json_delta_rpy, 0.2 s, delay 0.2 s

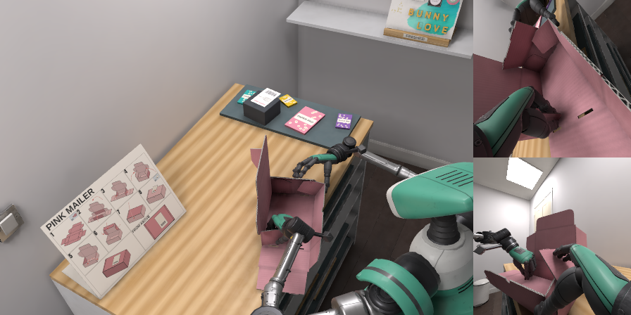R 559 -40 949, -36 82 -44, 46 57 68, 96, tips 15 -14 122, 21 108 123, 4 110 124, -14 109 121, -28 106 101. L 503 173 879, 27 28 -92, -75 66 -2, 0, tips 12 -36 125, 20 -50 125, 5 -49 124, -12 -49 121, -27 -50 109. Base. Camera -221 809 2173, 60 -41 -69, -63 -77 -8

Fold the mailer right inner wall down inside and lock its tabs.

{"right": {"position": {"x": 3.7, "y": 3.4, "z": 1.8}, "rotation": {"roll": -1.1, "pitch": 0.5, "yaw": 0.0}, "middle": {"middle_x": -1.0, "middle_y": 0.0, "middle_z": -0.1}}}
